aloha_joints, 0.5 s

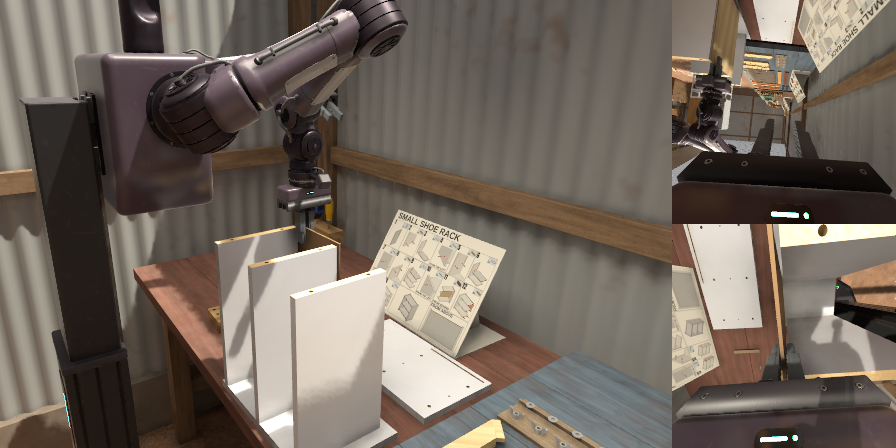R joints 123 24 -125 130 -57 10 -82, 339 -89 337, 1 -1 -100, -100 -3 -1, 7. L joints 104 48 -98 63 -62 67 39, 608 195 563, 1 -91 -42, 100 1 0, 28. Torso joints 871. Base. Camera -199 -993 711, 54 78 -31, 83 -56 1
[1.815, 0.844, -1.706, 1.100, -1.080, 1.176, 0.675, 0.25, 2.139, 0.424, -2.176, 2.274, -0.990, 0.173, -1.431, 0.07, 0.871, 0.000, 0.000, 0.000]

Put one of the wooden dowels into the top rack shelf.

[1.816, 0.843, -1.707, 1.099, -1.080, 1.176, 0.675, 0.25, 2.186, 0.449, -2.140, 2.288, -1.019, 0.235, -1.427, 0.08, 0.871, 0.000, 0.000, 0.000]
